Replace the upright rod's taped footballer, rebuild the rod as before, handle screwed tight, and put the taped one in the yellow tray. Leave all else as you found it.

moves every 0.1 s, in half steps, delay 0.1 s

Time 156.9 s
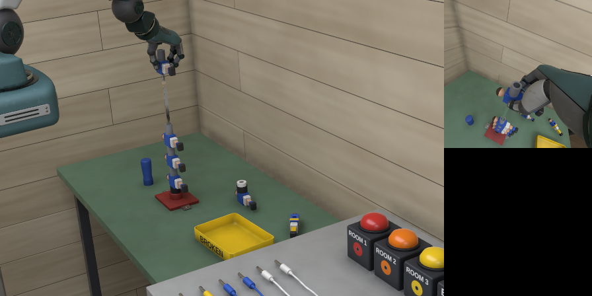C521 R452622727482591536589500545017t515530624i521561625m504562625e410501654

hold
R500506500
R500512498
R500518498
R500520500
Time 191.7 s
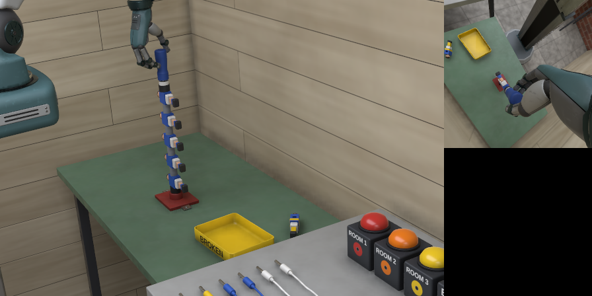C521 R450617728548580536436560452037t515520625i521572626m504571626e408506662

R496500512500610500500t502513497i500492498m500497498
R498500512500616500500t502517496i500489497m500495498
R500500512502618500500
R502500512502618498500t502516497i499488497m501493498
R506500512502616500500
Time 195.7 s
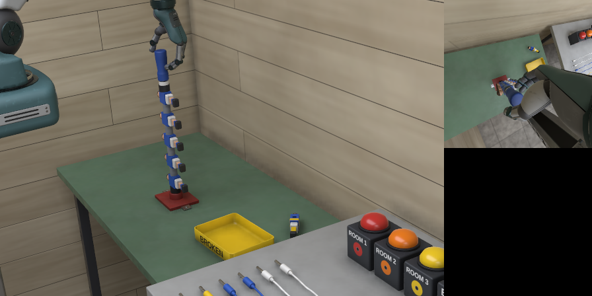C521 R452617729444580522574560470051t515514625i521580625m504579625e415509661

R500500510500384500500
R498500510500382500500
R494500510502384500500
R492500510500384500500
R490498506500384500500
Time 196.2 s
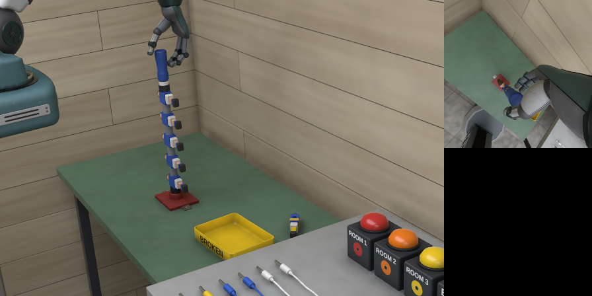C521 R451617729455580460559560553051t516514625i521580625m504579625e417515667

R490500504500384500500
R488500502500384500500
R488500500500384500500
R488500498500384500500
R490500494500384500500
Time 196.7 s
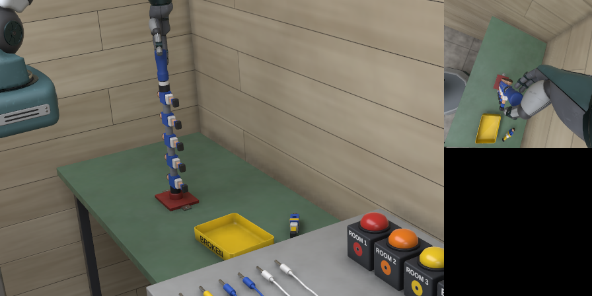C521 R450617729516580442479560577051t515514625i521580625m504579625e413516670

R492500492500384500500
R494498490500384500500
R494500488500384500500
R496500488500384500500
R500500488500384500500
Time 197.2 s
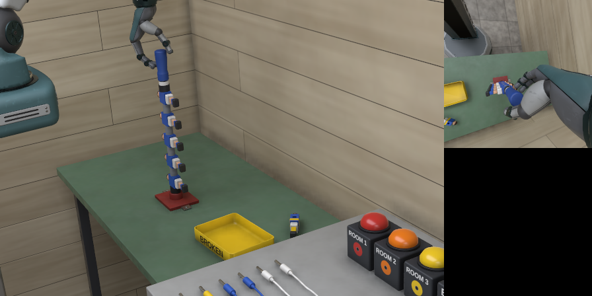C521 R450617728559580488422560516051t515514625i521580625m504579625e409510667

R504498488500384500500
R506498488498386500500
R506500492498400500500
R504500494500422500500
R502500498500456500500
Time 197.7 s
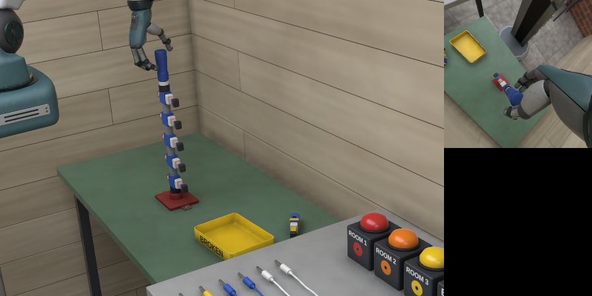C521 R451617728543580542443560444051t516514625i521580625m504579625e408505662

R502500500500486500500
hold
R500500500500500500500
Rt500507500i500494500m500494500
R500500498500494500500t500513500i500488500m500488500
R500500500500496500500t500513500i500488500m500488500
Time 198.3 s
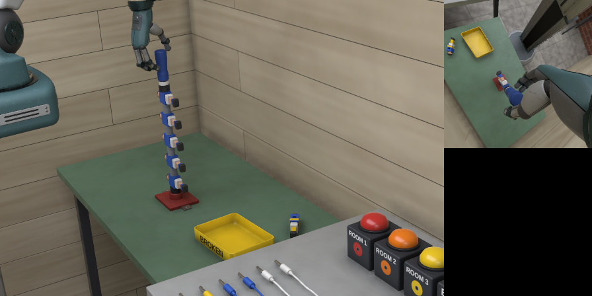C521 R451617728540580545447560440045t516517625i521577626m504576625e408505661

R498500502500526500500t500508500i500487500m500488500
R496500504500562500500t500504499i499498499m500499499
R496500510500590500500t501511497i499495498m501497498
R498500512500608500500t502518495i499493497m501496497
R498500512502616500500i499490497
